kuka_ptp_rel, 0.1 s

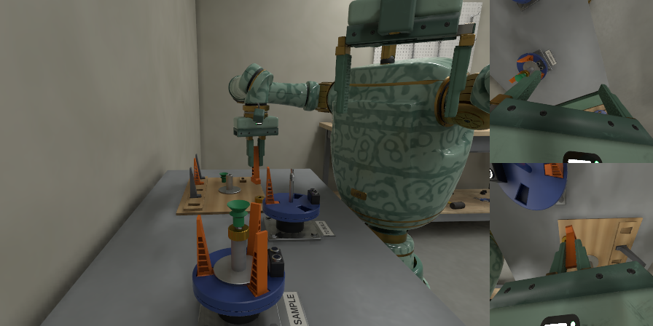R joints 105 25 -88 100 -123 115 -41, 475 -78 143, -1 -1 -100, 98 -19 -1, 16. L joints 140 48 -113 77 160 -130 102, 525 354 313, 0 0 -100, -48 88 0, 110. Torso joints 278. Base. Camera 854 599 330, -44 -86 -24, -89 46 0

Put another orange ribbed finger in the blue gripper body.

R: PTP_REL {A1 -0.53, A2 -2.47, A3 1.14, A4 0.15, A5 -1.01, A6 1.12, A7 8.11}
R: GRIP(0.0)
